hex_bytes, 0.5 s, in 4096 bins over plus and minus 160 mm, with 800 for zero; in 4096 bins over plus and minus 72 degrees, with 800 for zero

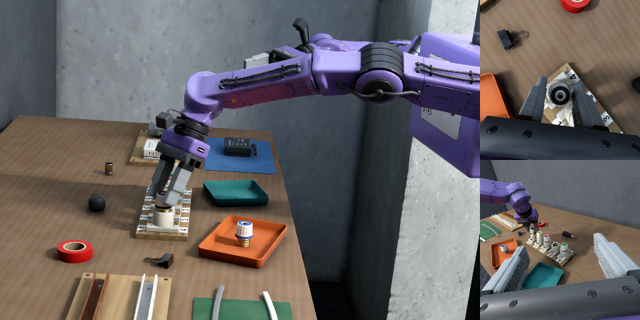R 81 347 1847, -72 16 -67, -69 -13 71, 94. L -110 528 1457, -32 90 -30, -68 0 73, 38. Camera 1412, 2 29 96, 100 -7 0

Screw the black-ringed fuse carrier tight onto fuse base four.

8007FF7FF8008008000007F87FE80174A7FA97BFF6
